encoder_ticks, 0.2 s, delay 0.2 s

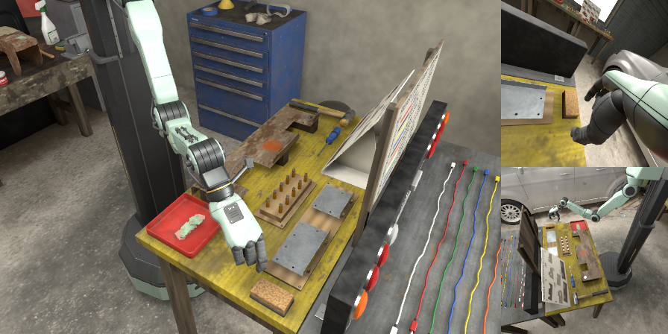R joints 12 31 80 6 -72 -1, 781 -99 918, 6 8 -100, 99 -15 4, 46, tips 20 11 147, 20 100 148, 8 53 90, -13 48 79. Torso joints 665. Base. Camera 1221 -414 1628, -63 46 -63, 60 80 -1
2182,2403,2957,2117,1231,2035,46,20,11,147,20,100,148,8,53,90,-13,48,79,665,0,0,2048

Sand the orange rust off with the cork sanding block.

2144,2404,2927,1987,1276,2267,46,19,10,147,20,100,148,8,53,90,-13,48,79,665,0,0,2048
